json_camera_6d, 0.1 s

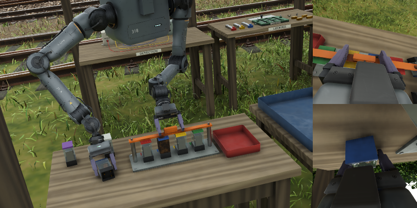R -222 292 1577, 31 94 -16, 92 -26 29, 74. L 66 115 1595, 23 81 -54, -97 19 -14, 94. Base. Camera 902, -12 -91 -41
{"right": {"position": [-0.222, 0.292, 1.577], "rotation": [-0.231, 0.238, 0.943, 0.922, -0.258, 0.291], "gripper": 0.074}, "left": {"position": [0.066, 0.115, 1.595], "rotation": [0.009, -0.553, -0.833, -0.972, 0.191, -0.137], "gripper": 0.094}, "base": [0.000, 0.000, 0.000]}

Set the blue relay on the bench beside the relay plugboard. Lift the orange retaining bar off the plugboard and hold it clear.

{"right": {"position": [-0.223, 0.293, 1.578], "rotation": [-0.231, 0.238, 0.943, 0.922, -0.257, 0.291], "gripper": 0.044}, "left": {"position": [0.066, 0.115, 1.596], "rotation": [0.009, -0.553, -0.833, -0.972, 0.190, -0.136], "gripper": 0.054}, "base": [0.000, 0.000, 0.000]}
